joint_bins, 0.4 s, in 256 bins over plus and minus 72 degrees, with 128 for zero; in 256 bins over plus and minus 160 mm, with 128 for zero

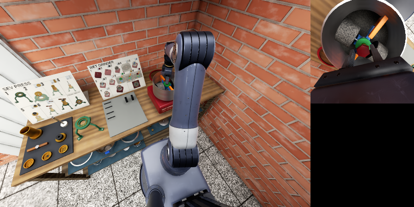R joints 16 37 73 0 70 104, 543 -137 236, 0 0 -100, -87 49 0, 47. Torso joints 541. Base. Camera 11 131 757, 55 -18 -81, -31 -95 0

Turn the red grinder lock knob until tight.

128 128 128 128 128 47 109 128 128 128 128
